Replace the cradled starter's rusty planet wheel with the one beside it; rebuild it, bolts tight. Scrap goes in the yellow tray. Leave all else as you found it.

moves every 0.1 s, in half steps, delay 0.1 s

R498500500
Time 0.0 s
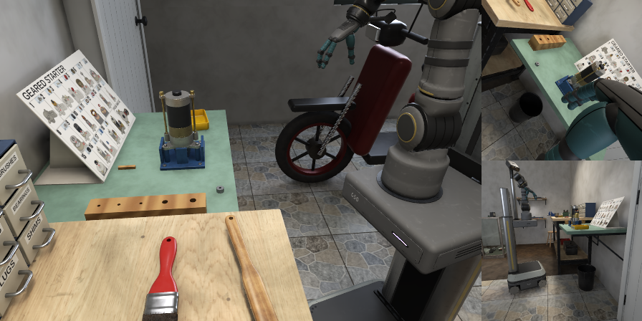C532 R568570493500600500407500464081t513490603i518589604m503590605e602519428

R498494500
R498480500e500482500
R498462500e500464500
R498448500e500450500
R498444500e500448500
R498446500e500450500
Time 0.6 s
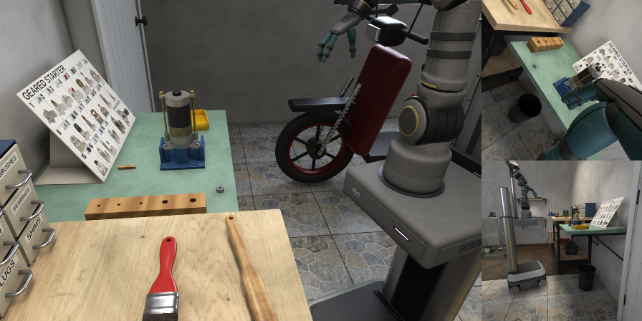C532 R568564493500600500407500464081t513490603i518589604m503590605e602514428

R498458500e500450500
hold
hold
R496500498
hold
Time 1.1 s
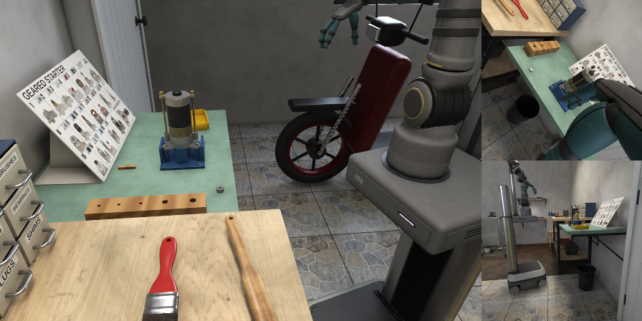C532 R568556493500600500407500464081t513490603i518589604m503590605e602505428

hold
hold
hold
B503495498
B508487493
B513477488
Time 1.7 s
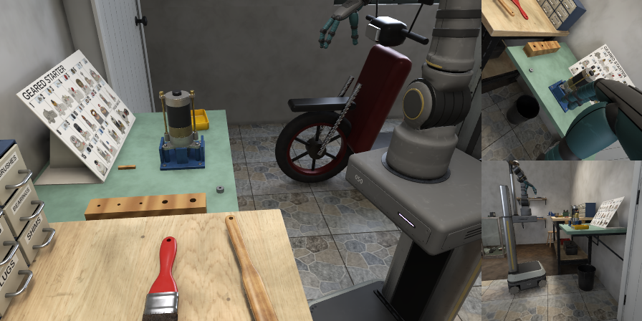C532 R568556493500600500407500465081t513490603i518589604m503590605e601505428

B518467484
B523459480
B527452476
B530447473
B532443471
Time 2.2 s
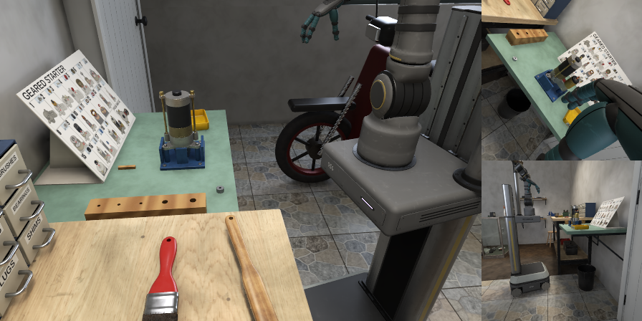C532 R556556509500600500404500471081t513490603i518589604m503590605e586505443

B533441470
B533440470
B533441470
B531444472
B529449474
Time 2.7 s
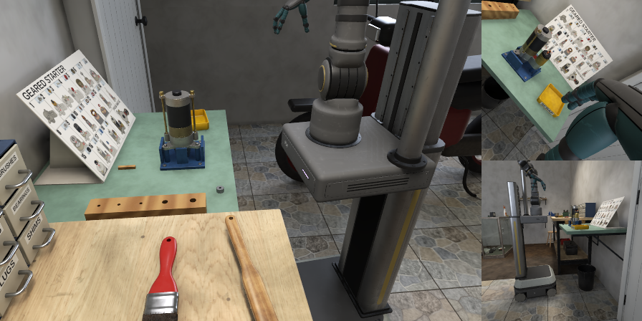C532 R539556539500600500402500481081t513490603i518589604m503590605e561505469

B525455477
B521462481
B517470485
B512480490
B506490494
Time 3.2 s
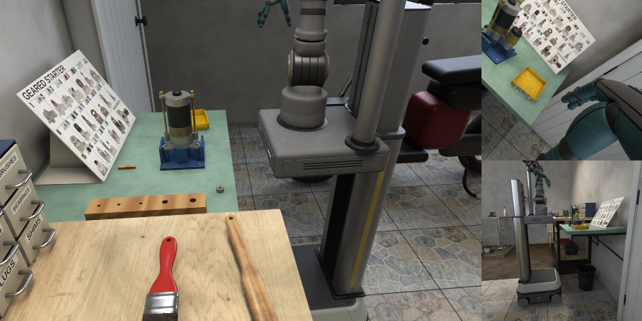C532 R528556562500600499401500489081t513490603i518589604m503590605e545505491

hold
R502498496
hold
hold
hold
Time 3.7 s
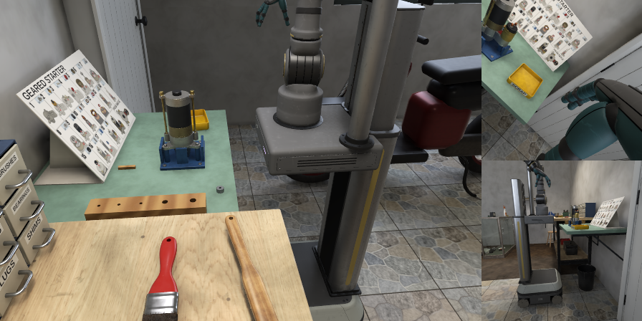C532 R527556564500600500400500490081t513490603i518589604m503590605e543505493

hold
Ri501500500
Rm501500500
Ri502500500m502500500
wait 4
R496500498i500499500
R484502486t500506501i500491501m500494500
R469506470500502500500t500511501i500486501m500488500
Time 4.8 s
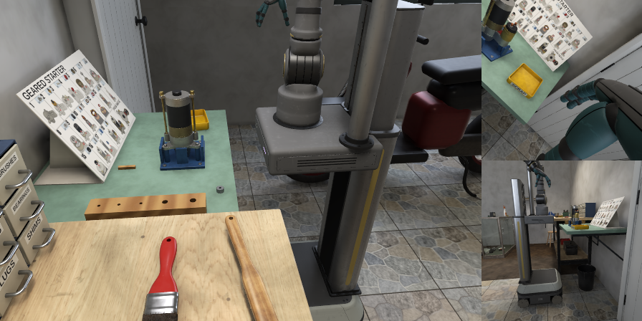C532 R527556564500600500400500490081t513490603i520588604m505590605e543505493

R448508447500504500500t500512501i500486501m500488500
R434512431500506500500t500512500i500488500m500488500
R421514418500506500500t500512500i500489500m500488500
R416516413500508500500t500512500i500489500m500488500
R414516411500508500500t500513500i500488500m500488500
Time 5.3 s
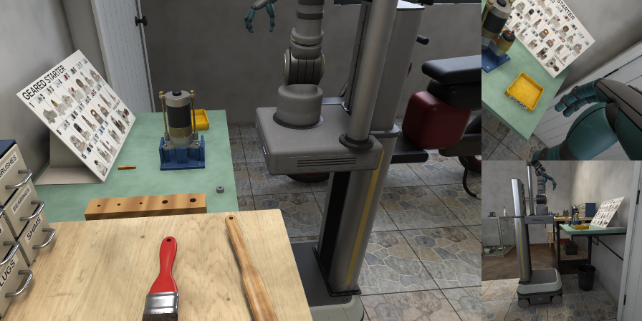C532 R514559551500600500400500494050t513507605i520568606m505572605e542505480

R412516409500508500500t500511500i500488500m500488500e499522413
R412516409500506500500t500510500i500494500m500488500e500526417
R412518409498506500500t500510500i500494500m500495500e503530424
R412518411498506500500t500503500m500494500e510532431
R412518411500508500500t500504500e514534437
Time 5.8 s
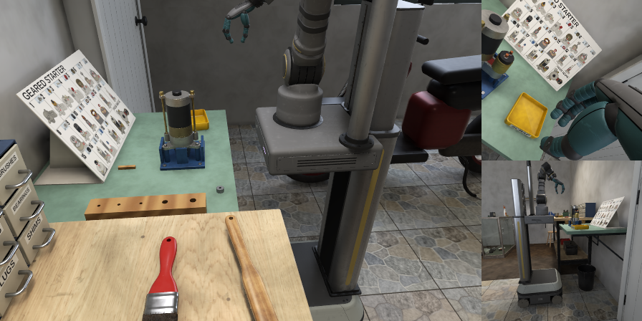C532 R494563530500600500400500500021t513522605i520556606m505557605e542510460

R412516411500508502500t500504499i500496499m500496499e515532443
R412516409500508502500t501517495i499491497m500492497e514532451
R412516409498506502500t500503499i500498499m500498499e513528461
R412516411500506500500t500498501i500502501m500501501e510524469
R412516411500506502500e505520474
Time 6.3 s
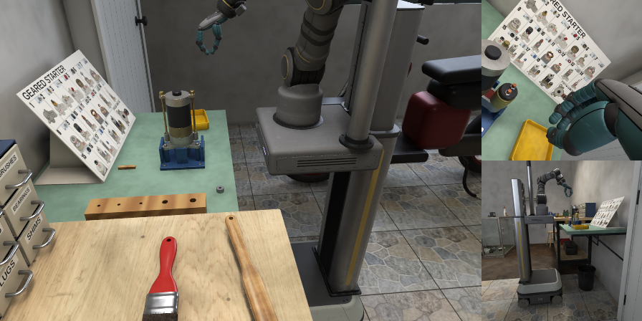C532 R474567509501600500400501506005t513532602i519549604m505550604e545518447

R410516410500508502500e499518478
R410516408498508502500m500501500e490516481
R410516410498506502500e482514484
R414514413498506502500
R419514418500506502500
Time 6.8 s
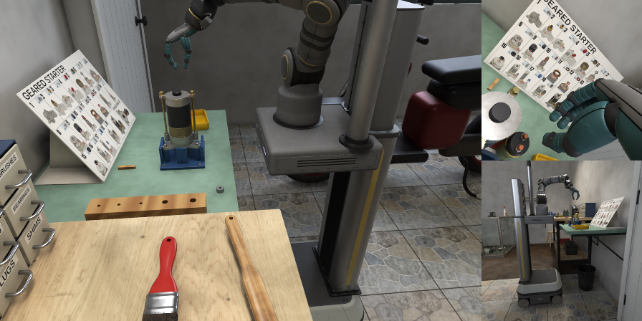C532 R455571488501600500401501512014t513526605i520553606m505553605e544522442

R430512431
R446508447500504502500
R468504468
hold
hold
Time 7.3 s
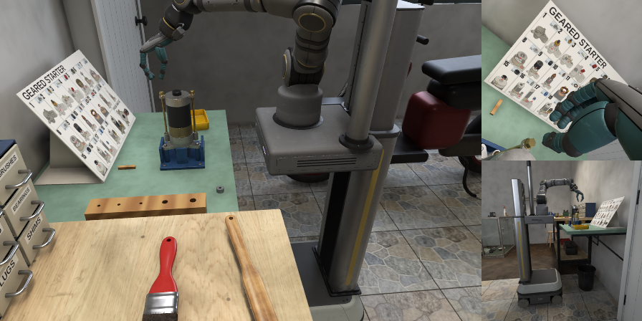C532 R442573475500600501401500515014t513526605i520553606m505553605e539525439

R498498502
hold
R498500502498508500500e495512489
R500504504498546500500e488558452
R500508504500590500500
R502514502500620498500e464616431
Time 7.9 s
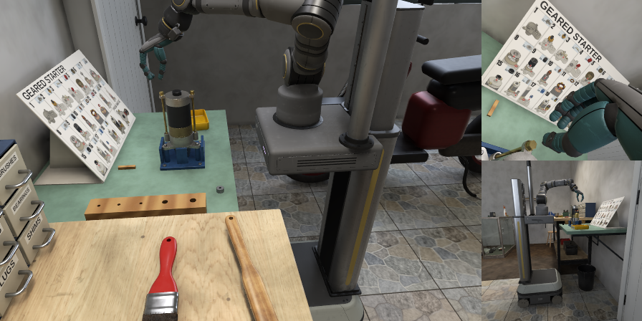C532 R442574475500600499405500531014t513526605i520553606m505553605e538528436

R502516502500632498500e454584460
R502516504500634500500e445540491
R502514504502634500500e430514510
R500514504502634502500e414506524
R500514504502634502500e401502536
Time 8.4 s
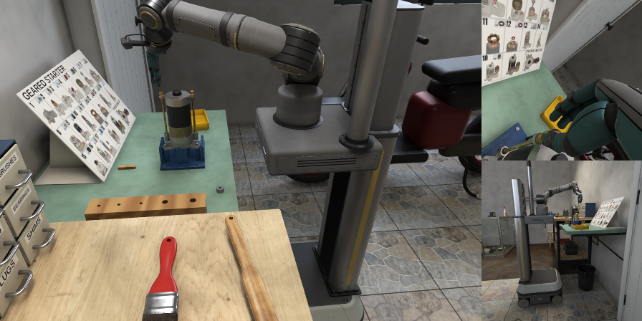C532 R443577475501600500477501597015t513526605i520553606m505553605e527545428

R502514504500634500500e397490554
R502514504500630500500e401480569
R502510502500614500500e417482568
R502508502500596500500e437478567
R504510502498584500500e454454577
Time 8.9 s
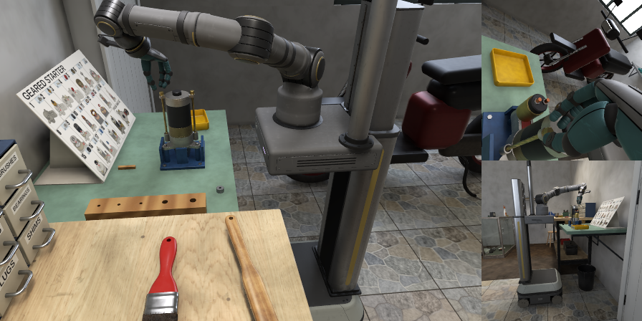C532 R443580476500600501569499572015t513526605i520553606m505553605e505543440

R502506502498562500500e473446573
R500500502
R500498500500510502500
hold
hold
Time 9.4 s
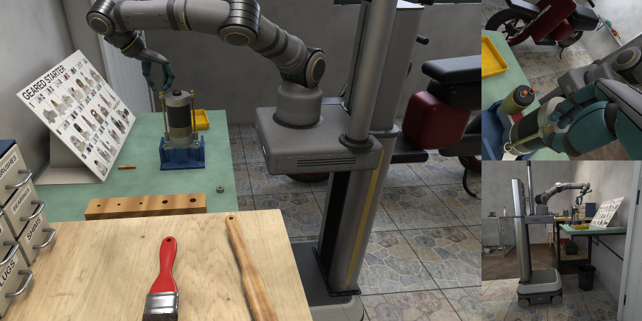C532 R444581476500600500589500545015t513526605i520553606m505553605e499536452

hold
hold
R502506502500504500500
R502512502500506500500
R504518500500508500500
R502518500500506500500
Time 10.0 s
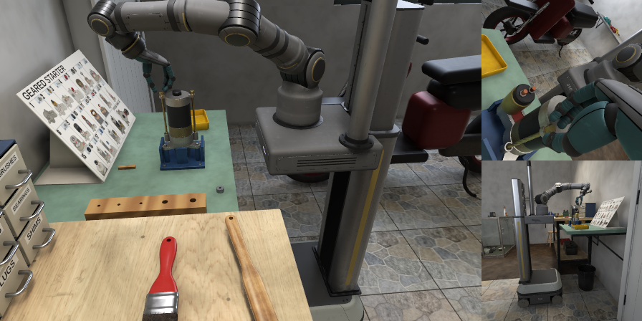C532 R444583476500600500590500543015t513526605i520553606m505553605e499536452

R504518500500506500500
R502516502500506500500
R502514502
Ri501503500
hold
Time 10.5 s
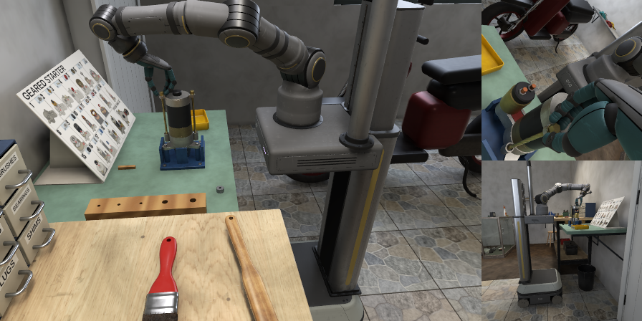C532 R445585476500600500592500539012t513526605i519550605m505551604e498537451

Ri501505501m500504502
Ri501505501m500505503
R498508500i501506502
R498504500m500506504
R500498500i501506502
R500498500i501506502m501506504
R502498500t500504500i500500501m500501502
Rt500506500i500494500m500495500
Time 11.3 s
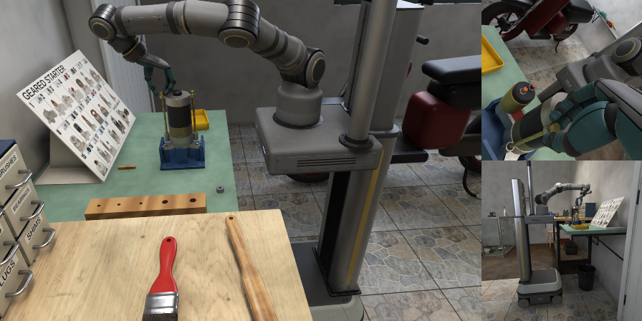C532 R444585476500600500592500539015t513526605i520553606m505552605e498537451

Rt500506500i500493500m500494500
R500500500t500506499i500492499m500494499
Rt500501499i500492499m500494499
Rt500506498i499497499m500497499
Rt501512496i498495498m500495497
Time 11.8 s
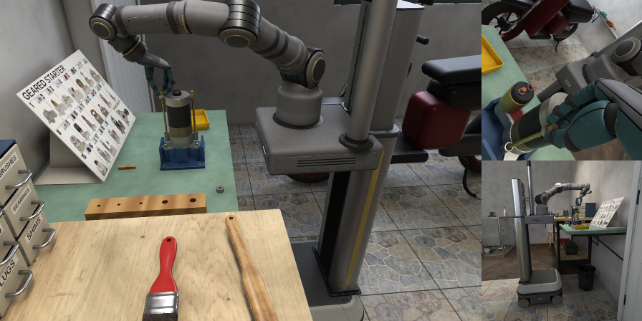C532 R445584476500600500592500539005t513530605i521546606m505548606e499536451

Rt501519493i497494497m499493496
R498500502500492500500
R500500502500452500500i498493497m499492496e526480489
R500500502500406500500t501514495
R500498500500374500500t500512496i499494498m500494497
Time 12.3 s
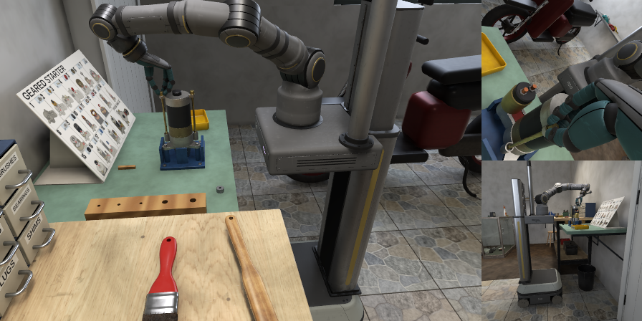C532 R444585476500600500589500547003t513531604i520546606m505547605e500536451

R500498500500364500500t501514495i499494497m500493496e605434483
R500498502500360500500t501516494i499493497m500492496
R500498502500360500500
R500496502502360500500e604414569
R500496502502364500500
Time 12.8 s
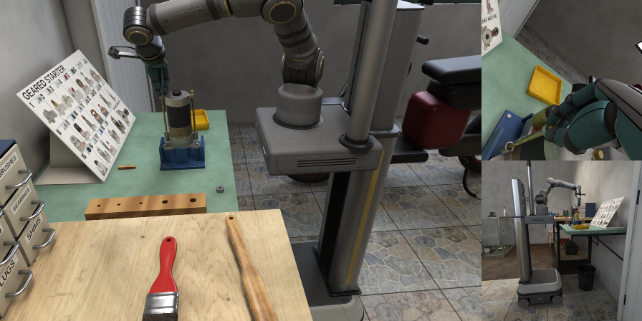C532 R444585476500600499505501600003t513531604i520546605m505548605e523521449

R500498502500380500500
R498498502500398500500
R498502502498410500500e535472589
R498502500498412498500e534488549
R500500500500410500500
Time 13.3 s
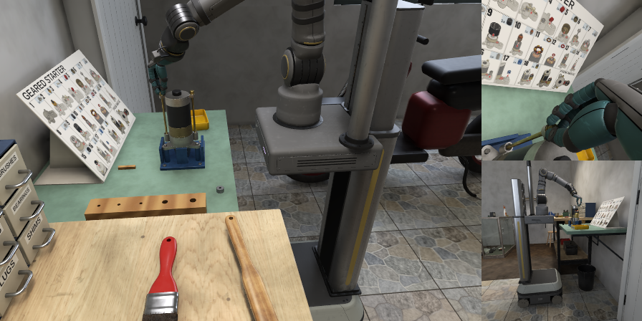C532 R445584476500600500423500564002t513531604i521545605m505547605e538507472

R498498500500408502500
R498498502500410502500
R498498502500414500500
R498500502500416500500
R498500502500412500500
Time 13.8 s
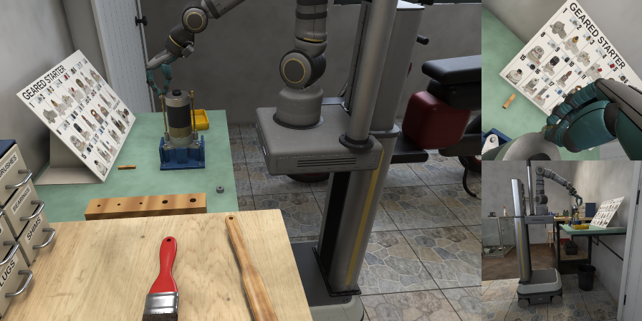C532 R445585476501600500400501498002t513531604i521545605m505547605e542505481

R498500500498404500500
R498500500498396500500
R496498500498384500500t500516494
R496498500498372500500
R496498500496364500500
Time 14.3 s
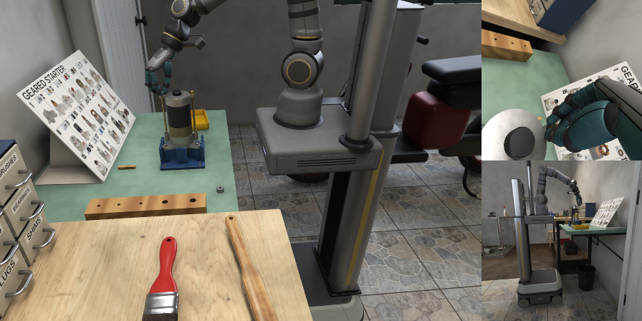C532 R445585476500600501430501429002t513531604i520545605m505547605e532506488

R498498500496362500500e393542549
R498498498498360500500
R498498500498362500500
R498498498498362500500
R498498500500370498500t499513495i499496498m500495498
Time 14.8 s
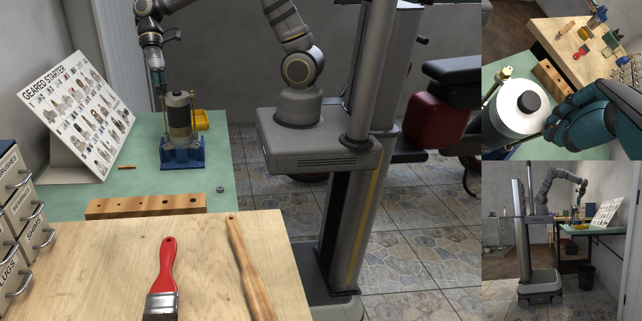C532 R445585476500600500530501405002t513531605i520545605m505547604e509515497

R498498500500410500500t500504499i499499500m500498500
Rt500499500i500501500m500501500
Rt500499500i500501500m500502500
Rt500499500i500502500m500503501
R498496500t500498500i500503500m500504501
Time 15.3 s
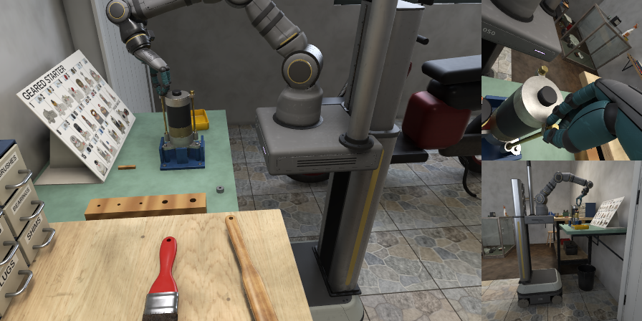C532 R445585476500600500579500439005t514529605i521546605m505546604e498523497

Rt500497500i500504500m500506502
Rt500497499i500504500m500507501
Ri500504500m500502500
Rt500499500i501504501
R500494500500508500500m500498500
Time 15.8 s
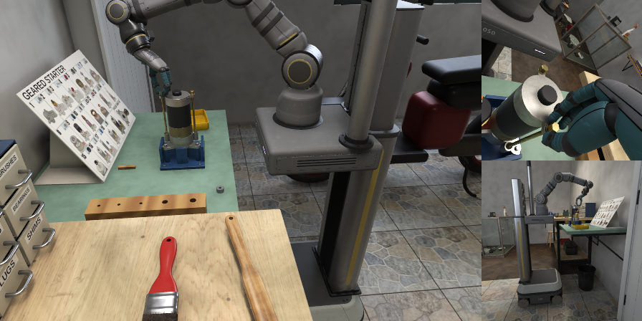C532 R444585476500600500579500439013t514526604i520550605m505553605e498523497

R500496500500548500500i500501500m500499500
R500498500500594500500t499501500m500500501
R502498502498626500500i499500500m500501501
R502498502498636500500
R500498502498638500500
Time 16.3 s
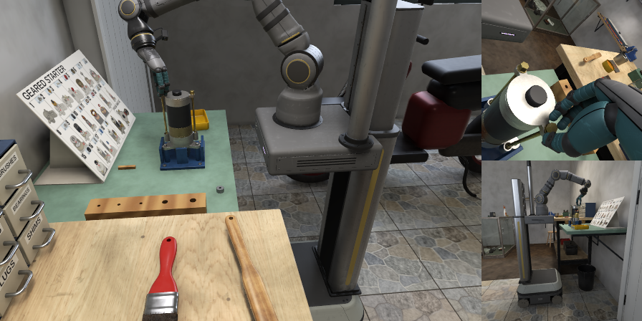C532 R444585476500600500543500410014t513526605i520552605m505552605e506517498

R500498502500638500500
R500498502500638500500
R500500502500636500500
R500500502500626500500
R500500502500618500500
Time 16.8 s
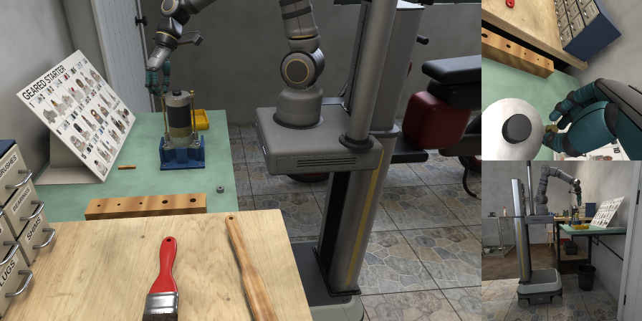C532 R445584476501600500439500421014t513526605i520552605m505552606e529506490

R498498502500606502500
R496498500500596502500e543500463
R496498500500588502500
R498500500500586500500
R498500498500590500500e505508440
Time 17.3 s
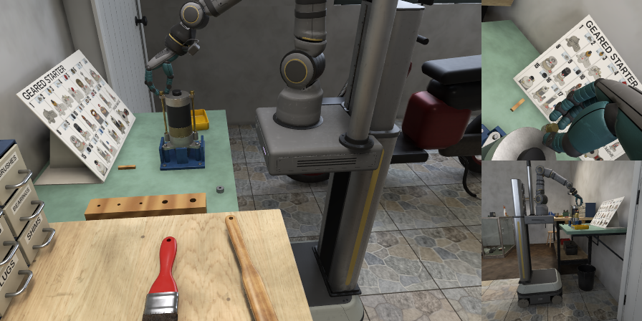C532 R445584476500600500400500491014t513526605i520552605m505552606e542505481

R498498500500596500500
R496498500500606502500e483522407
R496498502500618502500
R498504502500630500500
R500506500500636500500
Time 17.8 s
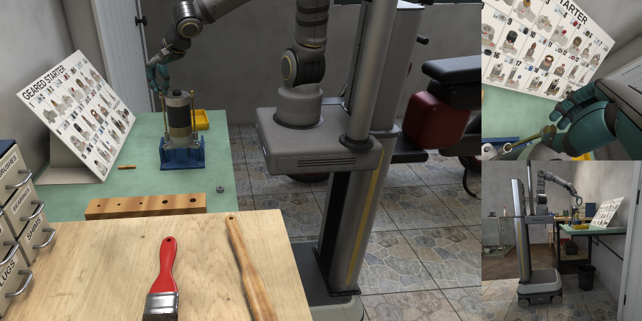C532 R444583476500600500423500564014t513526605i520552605m505552606e540509463

R500506500500638500500
R500504500498638500500
R500504502498638498500
R500502502498638498500e379574497
R500500504498638498500
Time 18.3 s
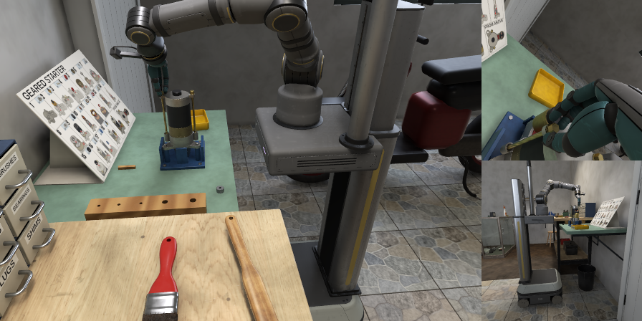C532 R444584475499600500521500598014t513526605i520552605m505552606e519528442

R500500504498638500500
R500500504500614500500m501501500e423524555
R500498502500568500500
R500498500498528500500
R500498500i500501500
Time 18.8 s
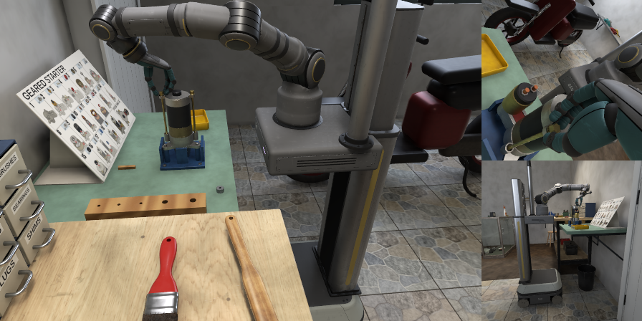C532 R444585476500600501591499541014t513526605i520552605m506552605e499537451

hold
hold
Rt500506500i500496500m500496500
hold
Rm499495500
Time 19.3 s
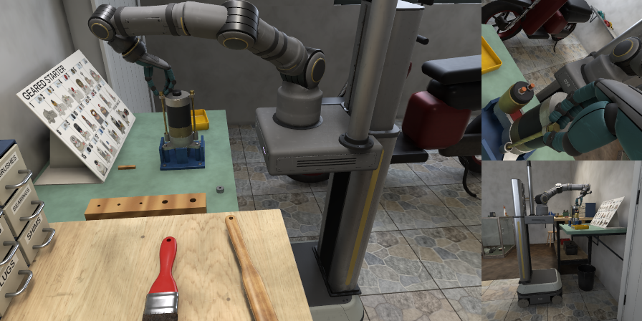C532 R444585476501600500593499538010t513528605i520550605m506551605e498538451

Rt500500499i500496500m499495500
Rt500502499i499500500m499500500
Rt501508497i499498499m500498499
Rt501515495i499496498m500496497
Rt502518494i499493497m500493497
R500498502500478500500t500511497i499495498m500496498
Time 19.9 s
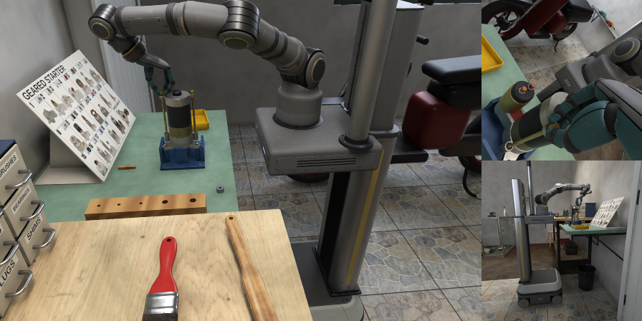C532 R444585476500600500592500538004t513532604i520548605m505548605e498537451

R500498502500432502500m500495498
R502498502500390502500e575458463
R502498502500368500500
R502498502502362500500t501511496e610430487
R500496502502362500500t501513495i499494498m499494497
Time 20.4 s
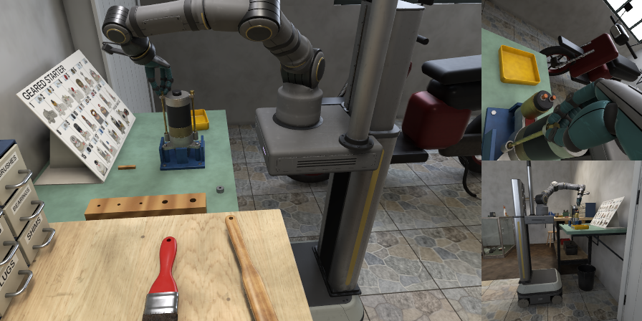C532 R444585475500600499549501587004t513532604i520547605m506548605e509531446

R500496502502362500500t501515495
R500496504502362500500t501515494m499493496e602414575
R498496504500364500500i499494498
R498496502500366500500e569428629
R498500502498372500500e555454608
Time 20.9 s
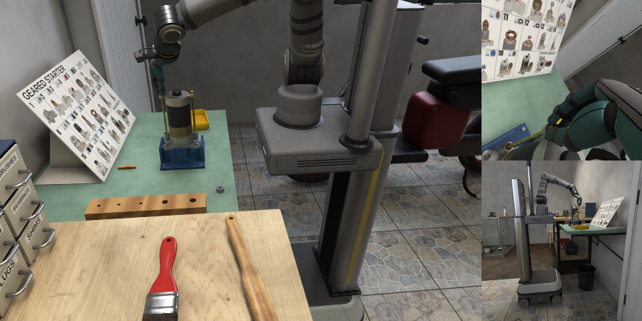C532 R445584476500600500445500583003t513532604i520547605m504548604e533513456

R498500500498382500500e542474582
R498500502500392502500
R498500502500402502500
R496500502502408502500
R496500502502414500500
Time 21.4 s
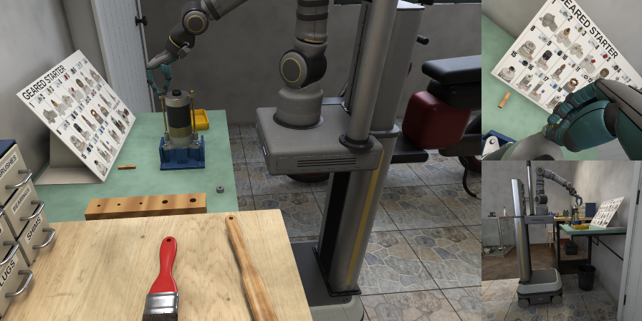C532 R445584476500600499401500510002t513532604i520546605m504548604e542506477

R496500502502412500500
R498500502500404500500
R496500500498394500500t499515494
R496498500498382500500
R496498500498372500500
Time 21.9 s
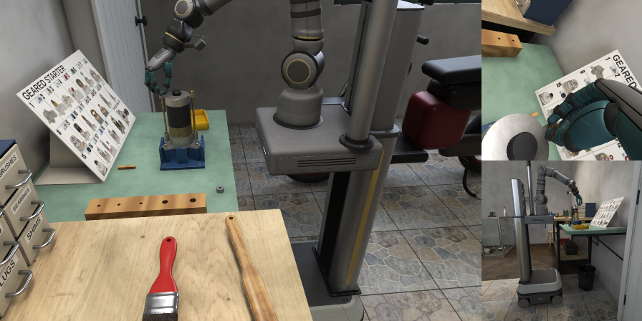C532 R445585476500600500420500439002t513532604i520546605m504548604e536505486

R496498500500364500500
R496498500500362500500e395540552
R496498498500360500500
R496498498498360500500
R498498498498360500500
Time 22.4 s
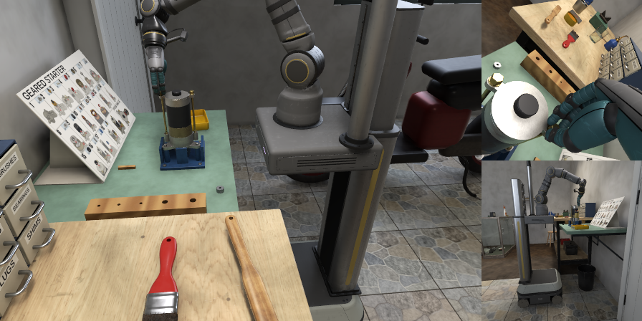C532 R445585476500600501514501401002t512532604i520546604m504547604e514512497

R498498498500364500500t500513495i499496498m500497499
R498498500500402498500t500505498i499498499m500499499
R498498500500448498500t500499500i500501500m500501500
Rt500499500i500501500m500502500
R500496500t500498500i500502500m500503501
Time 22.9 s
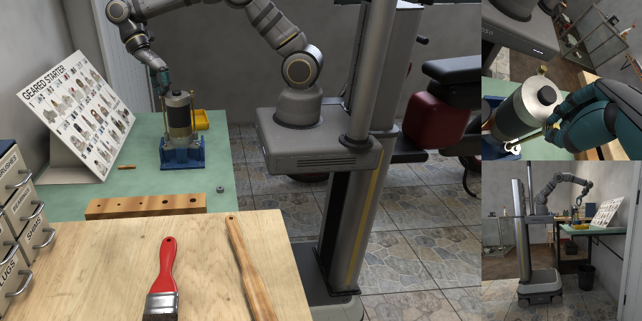C532 R444585476500600500579499439004t512530604i520547605m504546603e498524497

Rt500498500i500502500m500504501
Rt500498500i500502500m500504501
Ri500502500m500501500
R500496502500504500500
R500498502500540500500t500499500
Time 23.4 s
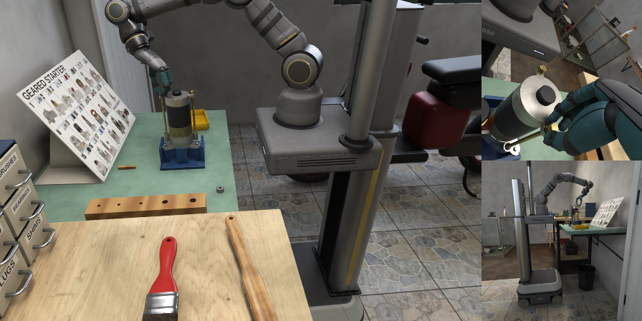C532 R444585476500600500579500439010t512527605i520550605m504550604e498524497

R500498502500586500500i500501500m501501501
R500498502500622500500i500502500m501502501
R502498502500634500500i500502501
R500498502500638500500m500502501
R500498502500638500500
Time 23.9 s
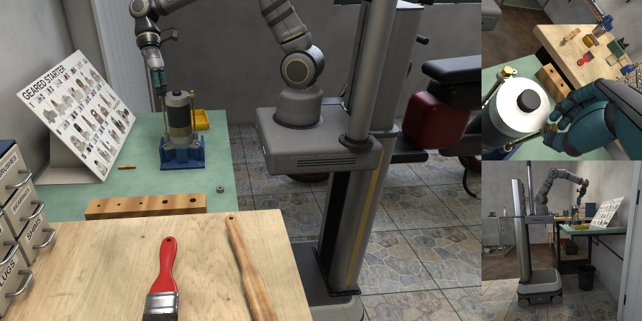C532 R444584476500600500516500401013t512527605i520552605m505551604e509515498

R500500502500638500500
R500500502500636500500
R500500502500630500500
R500500502500620502500
R500500500500610502500
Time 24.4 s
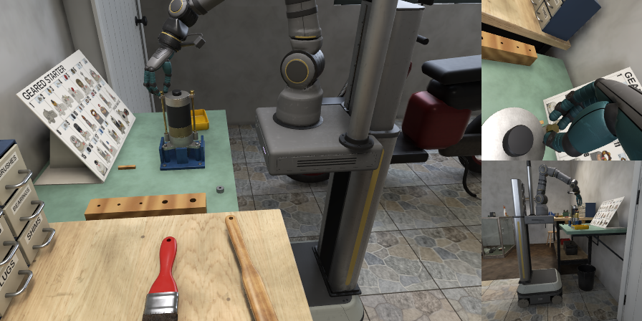C532 R445584476501600500421501439013t512527605i520553606m505552605e532506488

R498498500500598502500e545498459
R496498500500590502500
R496500500500588500500
R498500498500592500500
R498498500500598500500e499518413
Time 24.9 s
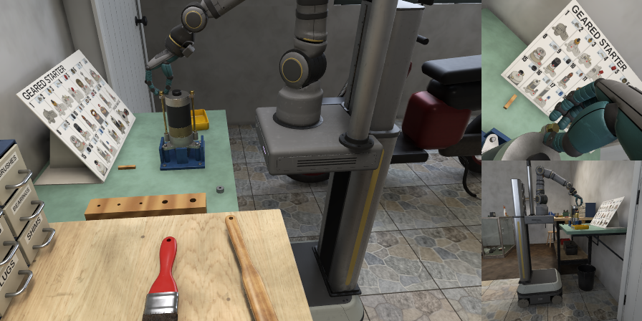C532 R445584476500600500400500510013t512527605i520553606m505552605e542505479

R498498502500608500500
R498500502500622500500
R498504502500632500500
R498506500500638500500
R498506500500638500500
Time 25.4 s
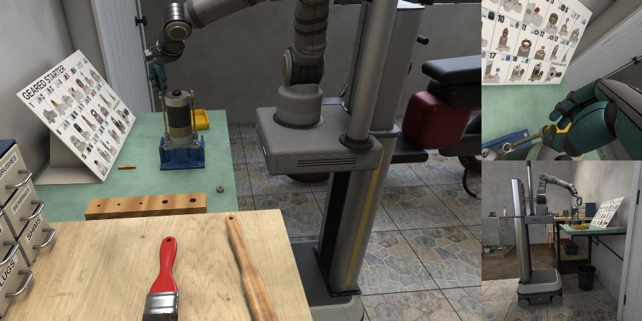C532 R445584476500600500448500585013t512527605i520553606m505552605e538514454

R500504502500638500500
R500502502498636500500
R500500502498638500500
R500500502498630500500
R500498504500616498500
